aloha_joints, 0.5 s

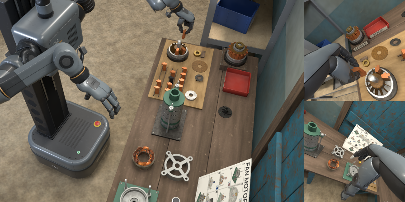R joints 39 101 0 128 97 -86 48, 478 -288 1185, 0 0 -100, 100 0 0, 96, tips 17 -13 122, 29 106 124, 6 107 125, -18 107 121. L joints 92 110 -104 121 64 -50 64, 547 447 973, 0 0 -100, -93 -36 0, 3, tips 16 -32 123, 24 -57 125, 6 -45 64, -13 -42 57. Torso joints 591. Base. Camera 879 -875 2143, -20 56 -80, 91 41 5
[1.605, 1.919, -1.813, 2.120, 1.124, -0.881, 1.120, 0.03, 0.016, -0.032, 0.123, 0.024, -0.057, 0.125, 0.006, -0.045, 0.064, -0.013, -0.042, 0.057, 0.675, 1.769, 0.001, 2.230, 1.685, -1.494, 0.840, 1.00, 0.017, -0.013, 0.122, 0.029, 0.106, 0.124, 0.006, 0.107, 0.125, -0.018, 0.107, 0.121, 0.591, 0.000, 0.000, 0.000]

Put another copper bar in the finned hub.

[1.520, 1.921, -1.855, 2.017, 1.306, -0.584, 0.653, 0.00, 0.018, -0.041, 0.121, 0.023, -0.048, 0.122, 0.006, -0.045, 0.063, -0.013, -0.042, 0.057, 0.656, 1.774, 0.020, 2.231, 1.688, -1.490, 0.839, 1.00, 0.017, -0.013, 0.122, 0.029, 0.106, 0.124, 0.006, 0.107, 0.125, -0.018, 0.107, 0.121, 0.591, 0.000, 0.000, 0.000]
